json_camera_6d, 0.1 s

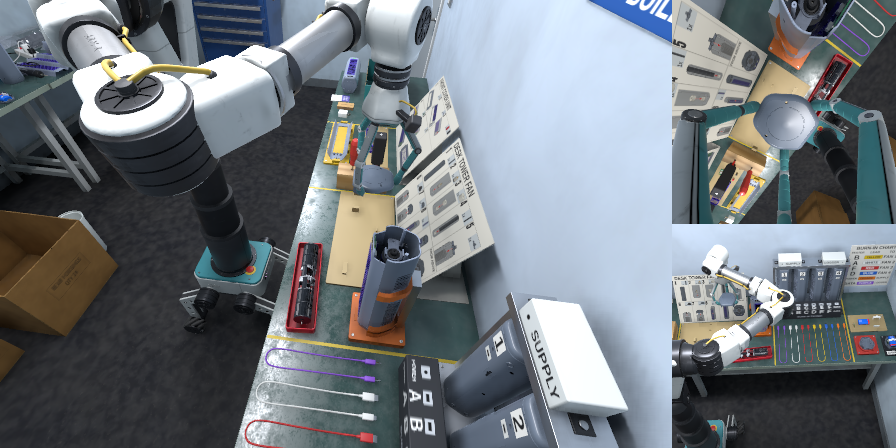R 83 -98 650, -4 68 73, -99 -10 3, 84, tips 0 -46 199, 43 26 199, -43 25 199. Base. Camera 754, 4 -67 -74
{"arm": {"position": [0.083, -0.098, 0.650], "rotation": [-0.094, 0.728, -0.679, -0.995, -0.095, 0.035], "gripper": 0.084, "thumb": [0.000, -0.046, 0.199], "index": [0.043, 0.026, 0.199], "middle": [-0.043, 0.025, 0.199]}, "base": [0.000, 0.000, 0.000]}

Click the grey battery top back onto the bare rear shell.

{"arm": {"position": [0.091, -0.074, 0.600], "rotation": [-0.093, 0.725, -0.682, -0.995, -0.097, 0.033], "gripper": 0.069, "thumb": [0.000, -0.025, 0.196], "index": [0.014, 0.009, 0.194], "middle": [-0.012, 0.010, 0.193]}, "base": [0.000, 0.000, 0.000]}
